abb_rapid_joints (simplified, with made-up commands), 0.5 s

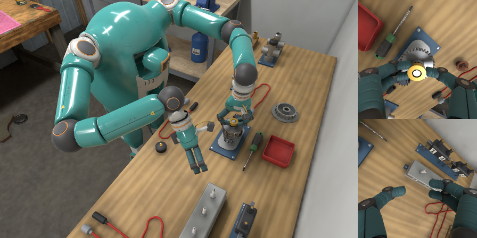R joints 67 61 -41 108 61 -90 98, 555 -243 172, 49 -1 -87, 61 -71 35, 42, tips 0 -30 129, 12 29 131, -12 29 131. L joints 94 25 -67 65 -94 94 -76, 534 6 123, 0 0 -100, -70 -71 0, 25, tips 0 22 129, 12 -18 130, -12 -21 131. Torso joints 482. Base. Camera 753 -599 818, -42 53 -74, 78 63 0
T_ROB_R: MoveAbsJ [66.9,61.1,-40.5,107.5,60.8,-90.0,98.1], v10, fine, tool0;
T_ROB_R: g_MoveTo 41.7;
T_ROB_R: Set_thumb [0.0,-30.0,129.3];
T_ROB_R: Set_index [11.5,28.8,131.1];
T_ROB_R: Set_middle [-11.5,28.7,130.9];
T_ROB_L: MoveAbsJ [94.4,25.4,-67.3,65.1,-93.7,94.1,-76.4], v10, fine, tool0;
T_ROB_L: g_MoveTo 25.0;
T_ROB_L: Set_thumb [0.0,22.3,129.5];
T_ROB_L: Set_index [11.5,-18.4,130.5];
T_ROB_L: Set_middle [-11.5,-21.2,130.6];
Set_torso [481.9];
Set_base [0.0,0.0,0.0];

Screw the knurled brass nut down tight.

T_ROB_R: MoveAbsJ [66.8,61.0,-40.6,107.5,60.7,-90.0,98.2], v10, fine, tool0;
T_ROB_R: Set_index [11.5,28.9,131.0];
T_ROB_R: Set_middle [-11.5,28.8,130.8];
T_ROB_L: MoveAbsJ [94.0,25.9,-67.2,66.1,-93.6,94.2,-138.1], v10, fine, tool0;
T_ROB_L: g_MoveTo 10.2;
T_ROB_L: Set_thumb [0.0,15.2,126.1];
T_ROB_L: Set_index [11.5,-14.3,128.9];
T_ROB_L: Set_middle [-11.5,-15.0,128.2];
Set_base [0.1,0.1,0.0];
